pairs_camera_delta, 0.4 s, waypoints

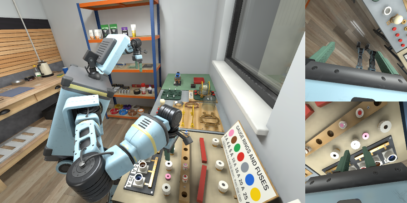R 76 235 614, 6 88 47, -51 43 -75, 34. L -120 -284 1197, 6 88 47, 37 42 -83, 110. Base. Camera 1461, -6 -88 -47

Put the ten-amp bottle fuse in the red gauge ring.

R: position x=+54 y=+42 z=-50 rotation rx=+0.0 ry=+0.1 rz=-0.3 | L: position x=+0 y=+0 z=+0 | base forward=+0 left=+0 turn_left=+0.0
